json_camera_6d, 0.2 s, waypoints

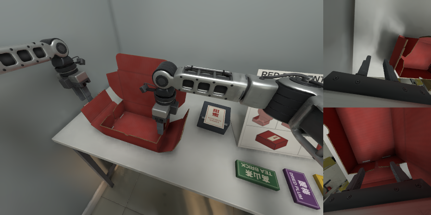R 10 62 492, 0 73 69, 34 -65 68, 73. L -336 -41 559, 13 76 64, 93 12 -33, 36. Base. Head 3 43. Camera 466, 0 -73 -69
{"right": {"position": [0.010, 0.062, 0.492], "rotation": [-0.941, -0.236, 0.244, 0.339, -0.646, 0.684], "gripper": 0.073}, "left": {"position": [-0.336, -0.041, 0.559], "rotation": [0.333, -0.644, 0.689, 0.934, 0.125, -0.335], "gripper": 0.036}, "base": [0.000, 0.000, 0.000], "head": [0.049, 0.758]}

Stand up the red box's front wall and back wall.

{"right": {"position": [0.009, 0.069, 0.496], "rotation": [-0.943, -0.230, 0.242, 0.334, -0.634, 0.698], "gripper": 0.074}, "left": {"position": [-0.324, -0.038, 0.557], "rotation": [0.334, -0.643, 0.689, 0.934, 0.125, -0.335], "gripper": 0.042}, "base": [0.000, 0.000, 0.000], "head": [0.048, 0.758]}
